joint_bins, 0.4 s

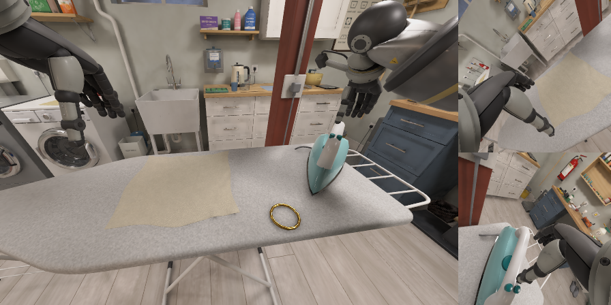R joints 137 59 -72 97 -122 115 -98, 712 -384 1062, 0 0 -100, 52 -86 0, 75, tips 13 -4 104, 18 83 105, 3 83 105, -10 84 102, -23 81 89. L joints 156 50 -73 125 91 -101 75, 582 136 1122, 0 0 -100, -100 0 0, 81, tips 13 10 103, 18 -89 104, 3 -90 105, -11 -90 102, -24 -88 86. Torso joints 97. Camera 355 -13 1200, 84 -12 -53, -14 -99 0

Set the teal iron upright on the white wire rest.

173 112 54 103 156 127 187 235 128 128 128 128 128 128 128 128 128 128 128 128 128 129 128 127 128 127 128 127 129 128 255 128 128 128 128 128 128 128 128 128 128 128 128 128 128 128 129
